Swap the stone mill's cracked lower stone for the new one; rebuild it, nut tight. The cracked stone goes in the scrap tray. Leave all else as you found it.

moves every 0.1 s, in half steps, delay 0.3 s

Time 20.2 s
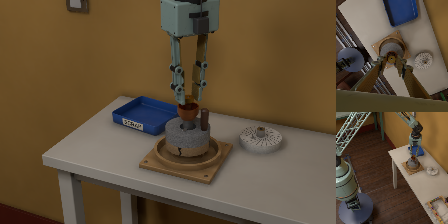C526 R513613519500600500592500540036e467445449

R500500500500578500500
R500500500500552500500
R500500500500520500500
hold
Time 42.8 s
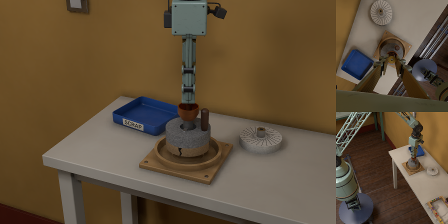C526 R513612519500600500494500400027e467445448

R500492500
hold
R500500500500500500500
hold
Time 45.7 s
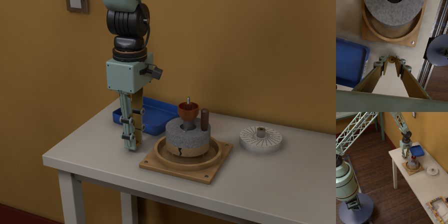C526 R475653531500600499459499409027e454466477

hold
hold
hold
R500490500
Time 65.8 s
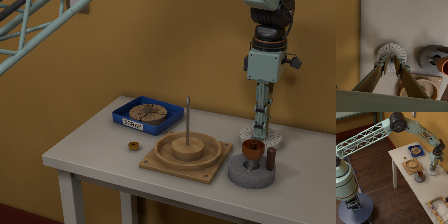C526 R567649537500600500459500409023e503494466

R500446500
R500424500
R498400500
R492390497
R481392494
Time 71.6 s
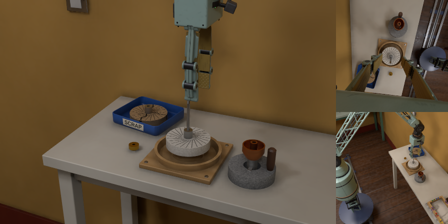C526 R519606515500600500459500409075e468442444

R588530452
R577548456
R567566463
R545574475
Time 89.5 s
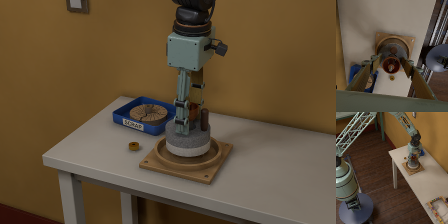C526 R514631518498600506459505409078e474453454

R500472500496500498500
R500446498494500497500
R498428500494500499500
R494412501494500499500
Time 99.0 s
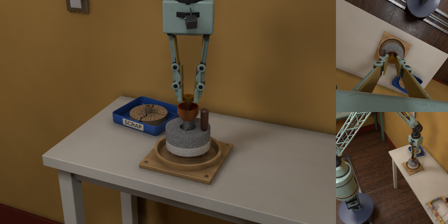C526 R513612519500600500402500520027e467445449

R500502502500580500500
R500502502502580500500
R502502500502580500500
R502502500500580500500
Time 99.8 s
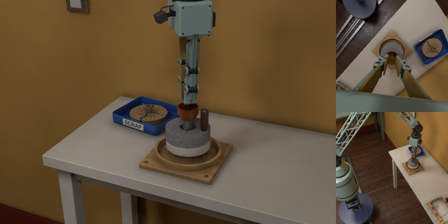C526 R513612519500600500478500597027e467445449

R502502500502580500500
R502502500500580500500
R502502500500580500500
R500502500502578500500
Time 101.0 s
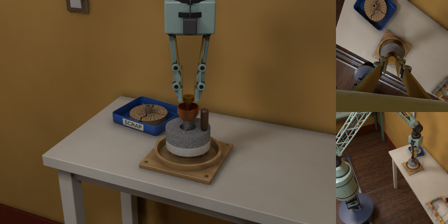C526 R513612519500600500599500489027e467445449

R500502500500498500510
R500502500500498500509
hold
R500502500500500500500
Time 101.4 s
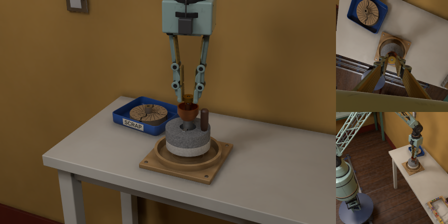C526 R513612519500600500598500478027e467445449

R500500500500492500500
R500500500500462500500
R500500500500432500500
R500500500500420500500
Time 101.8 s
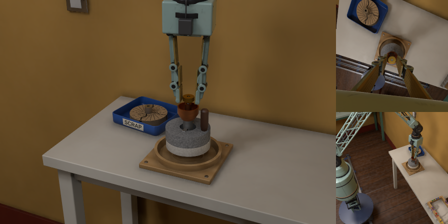C526 R513613519500600500598500479036e467445449

R500500500500418500500
R500500500500418500500
R500500500500418500500
R500500500500418500500
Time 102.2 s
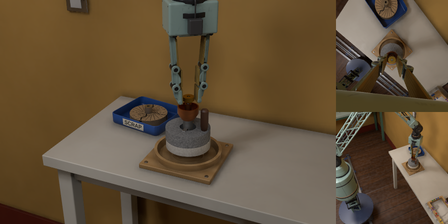C526 R513613519500600500596500528036e467445449

R500500500500418500500
R500500500500418500500
R500500500500418500500
R500500500500418500500
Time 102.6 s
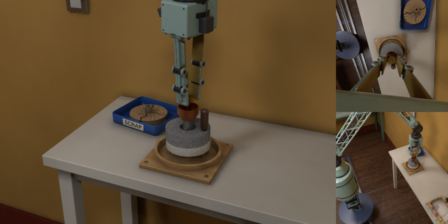C526 R513613519500600500567500574036e467445449

R500500500500420500500
R500500500500420500500
R500500500500418500500
R500500500500418500500
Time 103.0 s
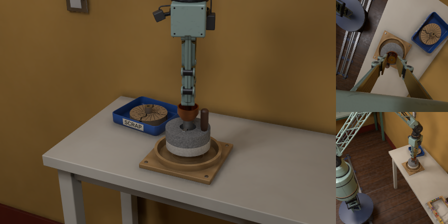C526 R513613519500600500510500599036e467445449

R500500500500418500500
R500500500500420500500
R500500500500418500500
R500500500500418500500
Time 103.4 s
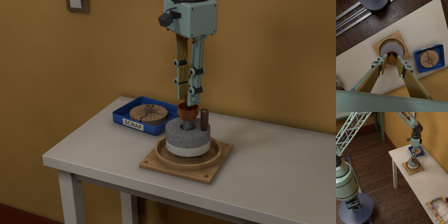C526 R513613519500600500444500583036e467445449

R500500500500420500500
R500500500500418498500
R500500500500418498500
R500500500500418500500
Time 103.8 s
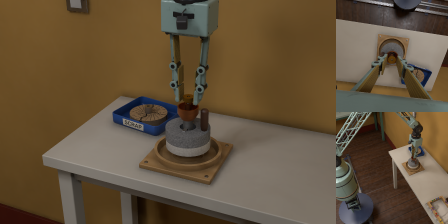C526 R513613519500600500409500542036e467445449

R500500500500418500500
R500500500500420500500
R500500500500420500500
R500500500500418500500
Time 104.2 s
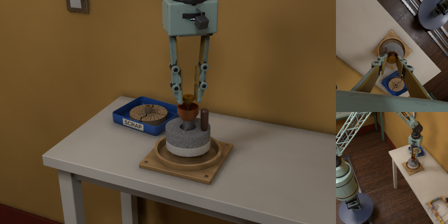C526 R513613519500600500402500480036e467445449

R500500500500418500500
R500500500500418500500
R500500500500418500500
R500500500500420500500
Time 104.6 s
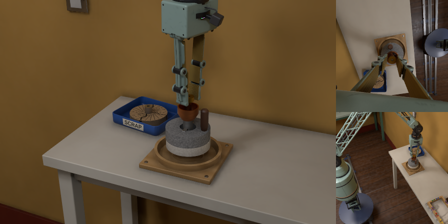C526 R513613519500600500438500422036e467445449

R500500500500420500500
R500500500500418500500
R500500500500418500500
R500500500500422498500
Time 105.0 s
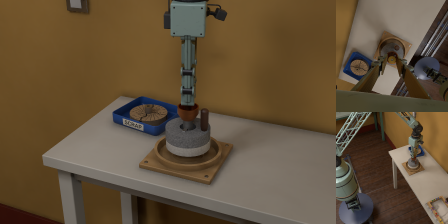C526 R513613519500600500495500400036e467445449

R500500500500450500500
R500500500500482500500
hold
R500500500500502500464
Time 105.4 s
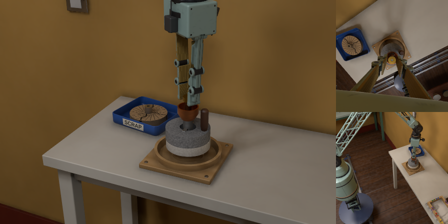C526 R513613519500600500551500414036e467445449

hold
hold
hold
hold
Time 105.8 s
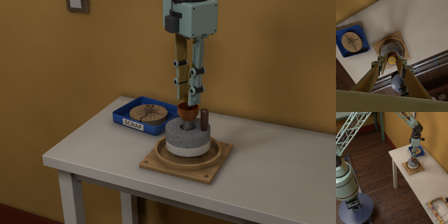C526 R513613519500600500554500416036e467445449

hold
R500500500500504500500
R500500500500530500500
R500500500500562500500
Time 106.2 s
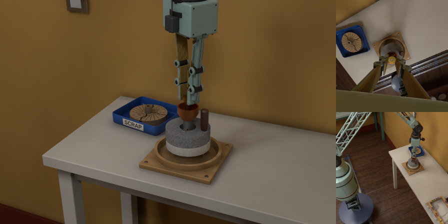C526 R513613519500600500554500416027e467445449

R500500500500580500500
R500502500500582500500
R500502500500582500500
R500502500500582500500
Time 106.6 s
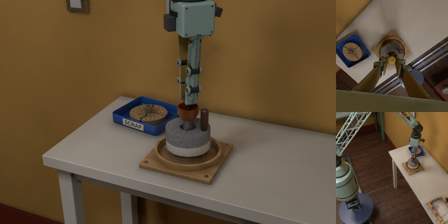C526 R513613519500600500525500403026e467445449

R500502500500582500500
R500502500500580500500
R500502502500582500500
R500502502500582500500
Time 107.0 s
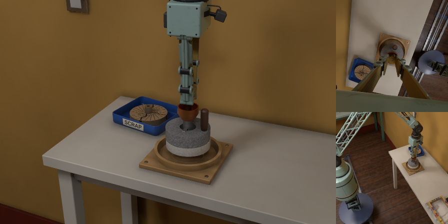C526 R513613519500600500463500407026e467445449

R500502502500582500500
R500502502500582500500
R500502502500582500500
R500502502500580500500
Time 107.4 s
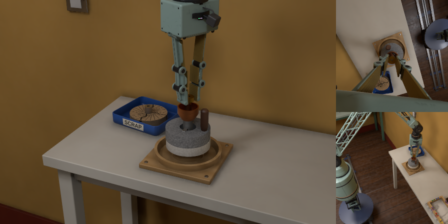C526 R513613519500600500416500446026e467445449

R500502502500580500500
R500502502500582500500
R500502502500582500500
R500502502500582500500
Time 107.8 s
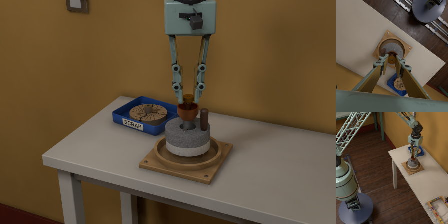C526 R513613518500600500400500505026e467445449

R502502502500582500500
R502502502500582500500
R502502502500582500500
R502502502500582500500
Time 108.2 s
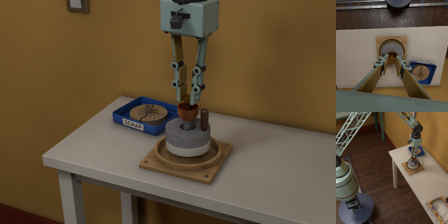C526 R513613519500600500422500563026e467445449

R502502502500582500500
R502502502500582500500
R502502500500580500500
R502502500500580500500
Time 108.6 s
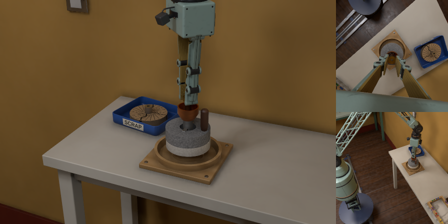C526 R513613519500600500474500597026e467445449

R502502500500582500500
R502502500500582500500
R502502500500582500500
R502502500500582500500
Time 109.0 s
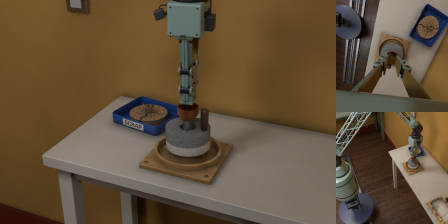C526 R513613519500600500535500594026e467445449

R502502500500582500500
R502502500500582500500
R500502500500582500500
R500502500500582500500
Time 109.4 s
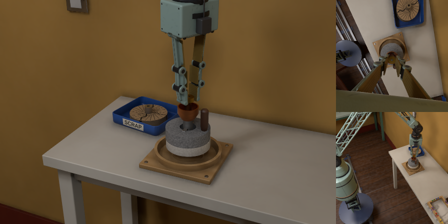C526 R513613519500600500579500562026e467445449

R500502500500580500500
R500502500500556500500
R500502500500524500500
hold
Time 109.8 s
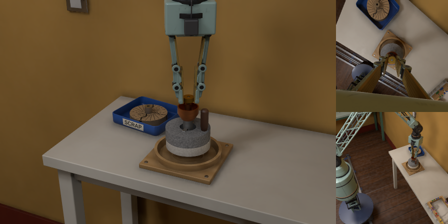C526 R513613519500600500600500496026e467445449

hold
R500502500500498500510
R500502500500498500509
hold
R500500500500500500500
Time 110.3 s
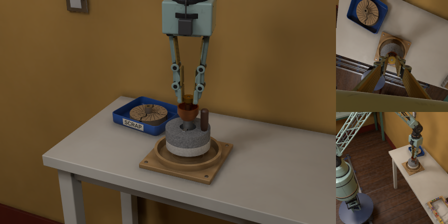C526 R513613519500600500598500478026e467445449

R500498500500490500500
R500500500500460500500
R500500500500432500500
R500500500500420500500
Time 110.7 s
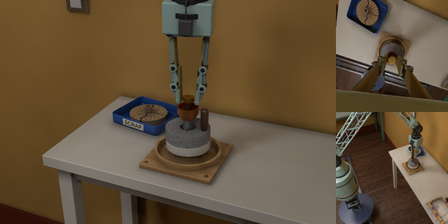C526 R513613519500600500598500478036e467445449

R500500500500420500500
R500500500500420500500
R500500500500420500500
R500500500500420500500
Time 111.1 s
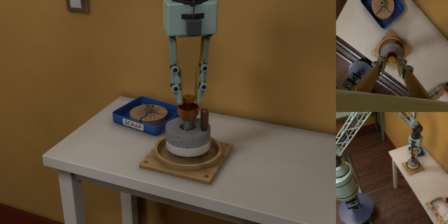C526 R513613519500600500599500514036e467445449

R500500500500420500500
R500500500500420500500
R500500500500420500500
R500500500500420500500
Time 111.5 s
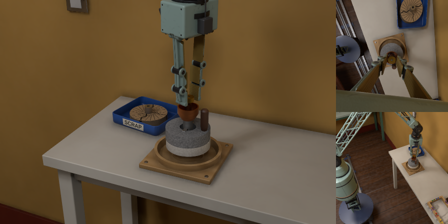C526 R513613519500600500573500568036e467445449

R500500500500420500500
R500500500500420500500
R500500500500420500500
R500500500500420500500
